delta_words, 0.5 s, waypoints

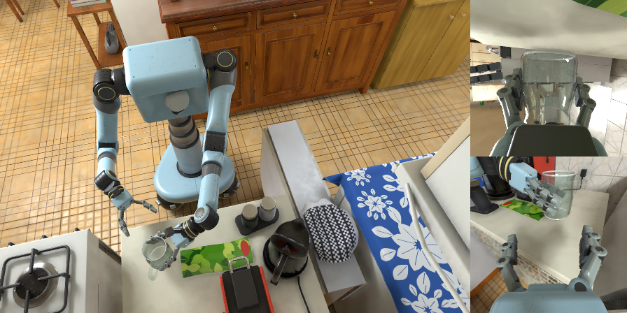R -379 1117 442, 68 21 -70, -71 -3 -70, 104. L -310 1103 319, -80 43 -43, 47 1 -88, 87. Camera 1948, -3 84 55, 100 3 0

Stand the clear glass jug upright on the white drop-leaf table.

R right 0 open 1 L right 18 up 15 away 20 cw 1 close 28
